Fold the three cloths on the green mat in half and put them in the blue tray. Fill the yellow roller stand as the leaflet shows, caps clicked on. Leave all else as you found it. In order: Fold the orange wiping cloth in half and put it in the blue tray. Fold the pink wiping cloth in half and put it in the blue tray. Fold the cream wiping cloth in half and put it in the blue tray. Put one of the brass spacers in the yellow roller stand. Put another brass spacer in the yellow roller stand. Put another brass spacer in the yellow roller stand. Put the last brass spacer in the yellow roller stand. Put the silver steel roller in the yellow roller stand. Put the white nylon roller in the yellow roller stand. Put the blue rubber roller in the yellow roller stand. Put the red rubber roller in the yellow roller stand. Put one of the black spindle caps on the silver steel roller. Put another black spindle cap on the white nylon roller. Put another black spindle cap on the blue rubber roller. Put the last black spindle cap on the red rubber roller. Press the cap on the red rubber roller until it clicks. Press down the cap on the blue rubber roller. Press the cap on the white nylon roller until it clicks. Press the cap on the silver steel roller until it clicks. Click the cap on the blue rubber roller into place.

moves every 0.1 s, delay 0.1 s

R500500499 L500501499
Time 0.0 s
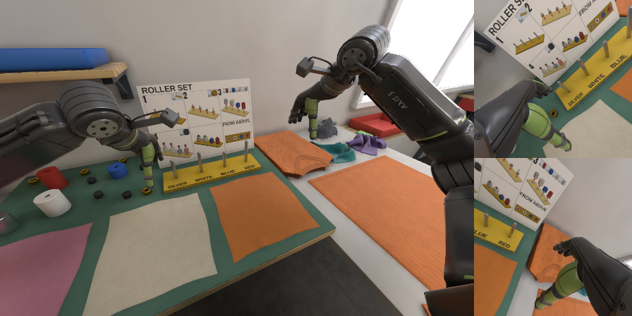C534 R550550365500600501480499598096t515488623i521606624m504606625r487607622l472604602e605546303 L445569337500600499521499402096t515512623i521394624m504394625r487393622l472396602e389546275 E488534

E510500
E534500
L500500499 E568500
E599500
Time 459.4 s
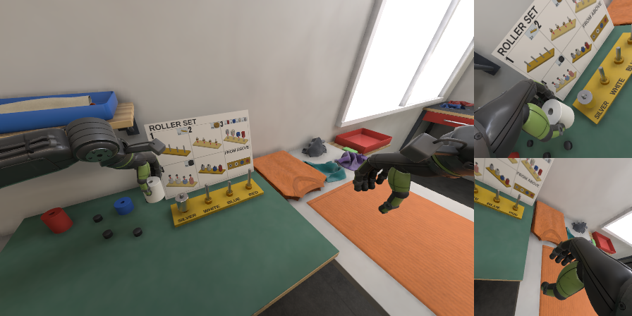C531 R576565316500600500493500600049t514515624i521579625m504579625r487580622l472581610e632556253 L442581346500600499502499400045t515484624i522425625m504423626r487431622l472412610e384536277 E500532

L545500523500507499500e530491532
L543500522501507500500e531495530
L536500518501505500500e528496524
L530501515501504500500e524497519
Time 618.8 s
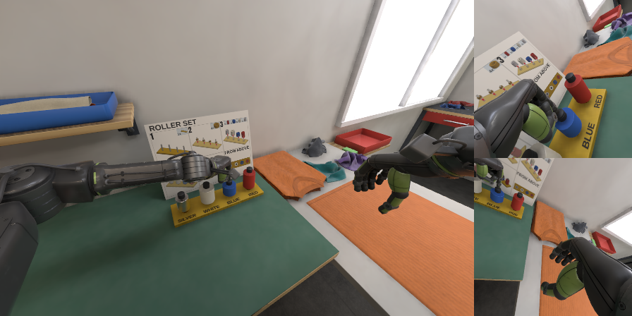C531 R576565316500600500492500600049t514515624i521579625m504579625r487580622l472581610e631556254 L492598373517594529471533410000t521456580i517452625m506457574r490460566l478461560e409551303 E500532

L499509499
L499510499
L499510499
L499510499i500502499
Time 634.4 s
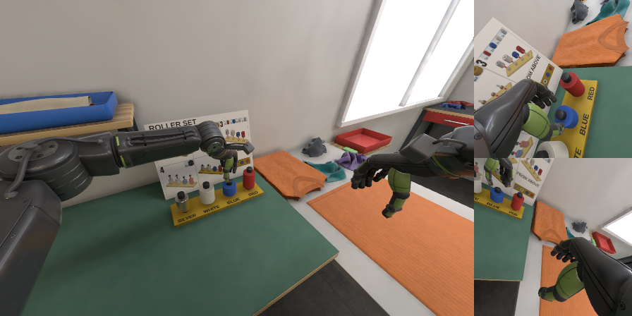C531 R576565316500600500492500600076t515502624i521593626m503593625r487593622l472594607e631556253 L494591370500600500470500405046t515484624i521423626m504423626r488422622l473420609e422539306 E500532

Rt500494500i500505500m501505500r500505500l500504498 L505484473500498500500t500504500i500496500m500496500r500496500l500496500
Rt500489498i500510498m501511499r500509500l500508496 L505488472500498500500t500508500i500492500m500492500r500492500l501495500
Rm500507500r500508499l499507496 L503491475500498500500t500505500i500496500m500496500r500496500l500496500
L501492476500497500500t500507500i500493500m500493500r500493500l500495499
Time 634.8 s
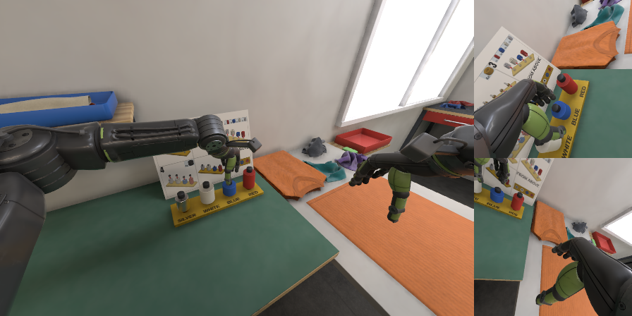C531 R576565316500600500492500600096t515490623i521602625m504604625r487604622l472601604e631556254 L496585358500600500473500404061t515491624i521415625m504415626r488414622l473413610e420533303 E500532

L500493475
L499494473499498500500t500506500i500494500m500494500r500494500l500495498e494490494
Rl500502499 L497495473499498500500t500506500i500495500m500495500r500495500e493489493
L495495473499498500500t500506500i500494500m500494500r500494500l500496499e492490492
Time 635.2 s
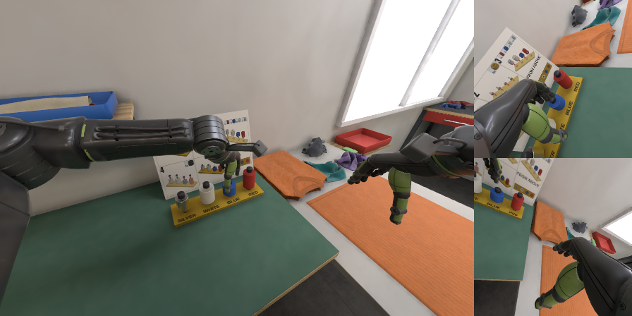C531 R576565316500600500492500600096t515488623i521604625m504606626r487606621l472603603e631556253 L496582347500600500477500403075t515498625i521408626m504408626r487408622l472408608e417529300 E500532

Rl500502499 L494495473500497500500t500506500i500495500m500494500r500494500l500496499
L493495473500497500500t500505500i500495500m501495500r500495500l500495498
L491496472499498500500t500506500i500495500m501494500r500494500l500494497
L489497471499498500500i500496500
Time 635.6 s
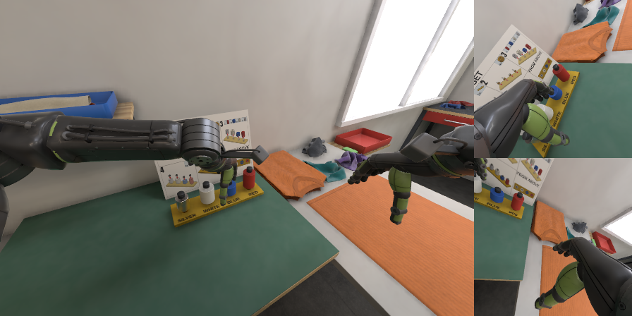C531 R576565316500600500492500600096t515488623i521604625m504606626r487606621l472604602e631556254 L493579335500600500480500402090t514506625i521401626m504401626r487400622l472402605e412526297 E500532

L489498471500497500500t501505499i500495499m500494500r500494500l500495497
L488499470500497500500
L487499471499498500500t500504499i500496499m500496500r500496500l499495497e489492489
L489500477499498500500
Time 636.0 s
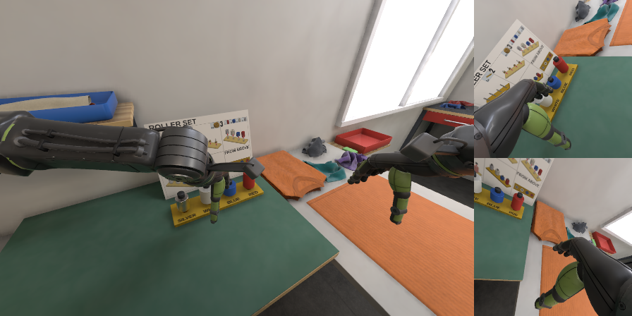C531 R576565316500600500492500600096t515488623i521604625m504606626r487606621l472604602e631556254 L488578323500600500484500401096t515511623i521395624m504395626r487394622l473400604e407523293 E500532

L492500483
L496501492
hold
L500501500
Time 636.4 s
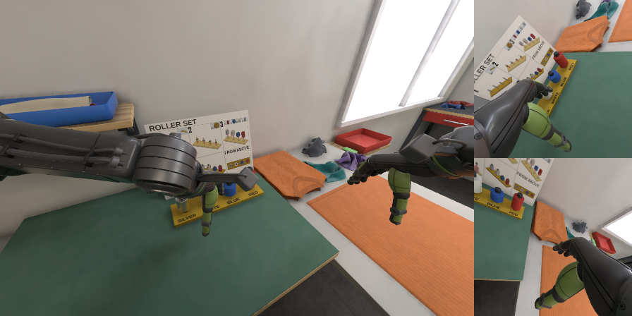C531 R576565316500600500492500600096t515488623i521604625m504606626r487606621l472604602e632556253 L486578318500600500486500401096t515512623i521394624m504394626r487393622l472399604e405523291 E500532

hold
hold
hold
hold
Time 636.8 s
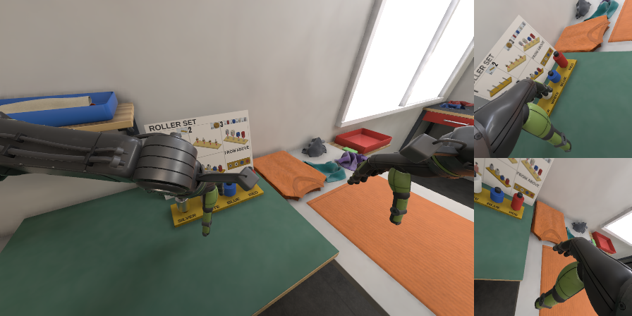C531 R576565316500600500492500600096t515488623i521604625m504606626r487606621l472604602e631556253 L486578318500600499486499401096t515512623i521394624m504394626r487393622l472399604e406523291 E500532

hold
hold
hold
hold
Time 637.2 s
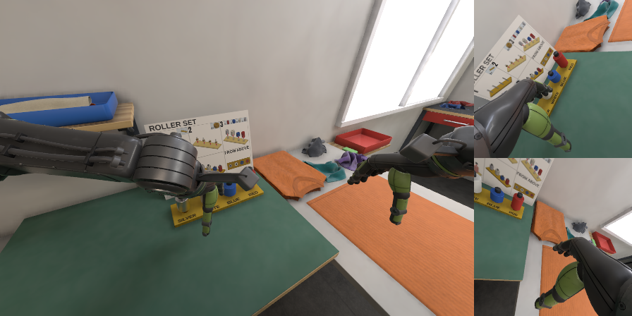C531 R576565316500600500492500600096t515488623i521604625m504606626r487606621l472604602e631556253 L486578318500600499486499401096t515512623i521394624m504394626r487393622l472399604e406523291 E500532

hold
hold
hold
hold
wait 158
done
